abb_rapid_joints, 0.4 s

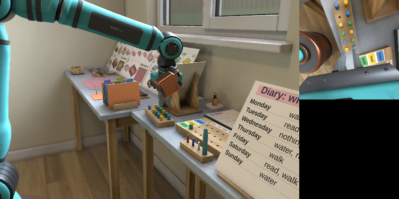R joints 23 4 106 11 70 83, 650 -204 100, 6 16 -98, 94 -34 0, 21. Camera -9 -943 404, 60 75 -28, 78 -62 -2
MoveAbsJ [22.7,4.4,105.7,10.7,70.4,83.4], vmax, fine, tool0;
g_MoveTo 21.5;

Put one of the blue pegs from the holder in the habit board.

MoveAbsJ [13.9,3.8,106.5,16.1,69.6,86.6], vmax, fine, tool0;
